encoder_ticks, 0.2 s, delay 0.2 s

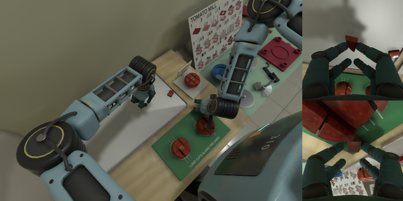R joints 93 15 -147 131 -136 73 -94, 281 -172 887, 31 -27 -91, 68 73 1, 32, tips 19 -24 131, 19 24 131, -19 23 131, -19 -23 131. L joints 77 26 -99 94 -104 77 -3, 444 61 949, 0 0 -100, 26 -97 0, 13, tips 18 13 131, 19 -16 132, -19 -10 130, -19 10 130. Torso joints 824. Base. Camera 198 206 1554, 34 -26 -90, -57 -82 2
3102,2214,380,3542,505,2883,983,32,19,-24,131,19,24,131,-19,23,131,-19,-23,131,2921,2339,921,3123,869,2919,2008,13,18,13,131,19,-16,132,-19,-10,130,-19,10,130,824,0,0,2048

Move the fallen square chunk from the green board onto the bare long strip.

3138,2375,381,3532,528,2739,834,32,19,-24,131,19,24,131,-19,23,131,-19,-23,131,2921,2339,921,3123,869,2920,2009,0,18,9,130,19,-9,130,-19,-10,130,-19,10,130,824,0,0,2048
